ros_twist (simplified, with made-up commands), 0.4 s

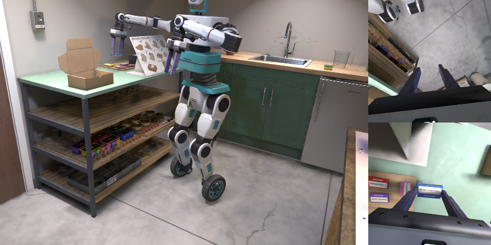R 342 -584 988, 15 2 -99, 91 39 14, 80. L 403 179 1001, 24 -3 -97, 11 99 0, 60. Base. Camera 1283 1402 1307, -59 -72 -37, -79 62 5

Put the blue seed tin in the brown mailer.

right_twist: {linear: {x: 0.155, y: 0.232, z: 0.025}, angular: {x: 0.00, y: 0.16, z: 0.09}}
right_gripper: {position: 0.070}
left_twist: {linear: {x: 0.000, y: 0.000, z: 0.000}, angular: {x: 0.00, y: 0.00, z: 0.00}}
left_gripper: {position: 0.060}
cmd_vel: {linear: {x: 0.000, y: 0.000}, angular: {z: 0.000}}
